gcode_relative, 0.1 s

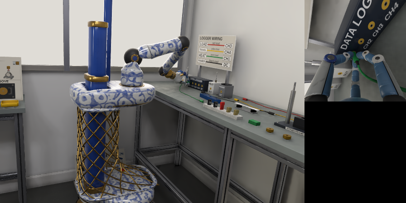R 630 216 890, 94 1 -35, -35 0 -94, 8, tips 0 -13 145, 9 6 144, -9 7 145. Base. Camera -533 -1438 1190, 45 86 -23, 89 -44 7

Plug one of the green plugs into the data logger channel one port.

G91 G1 X0.0 Y-0.1 Z2.0 A0.0 B0.0 C0.0 S17.2
